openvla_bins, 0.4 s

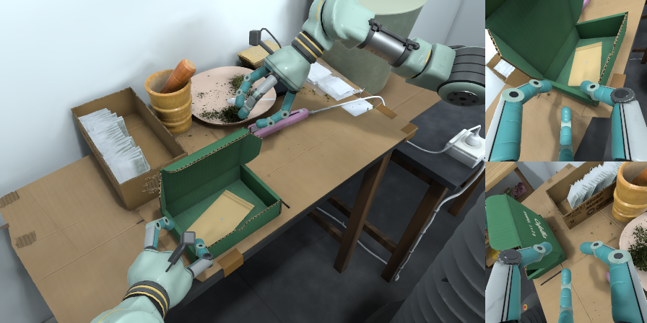R 13 -101 742, -66 69 30, 28 -15 95, 51, tips 0 -34 146, 29 17 146, -29 17 146. L -113 143 640, 10 -29 95, 99 8 -8, 52, tips 0 34 146, 29 -17 146, -29 -17 147. Base. Camera 619, -2 -69 -72

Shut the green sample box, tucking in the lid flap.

116 147 113 134 132 133 92 128 128 128 128 128 128 128 128 128 120 123 126 144 115 143 61 128 121 126 120 133 125 136 133 125 128 128 128
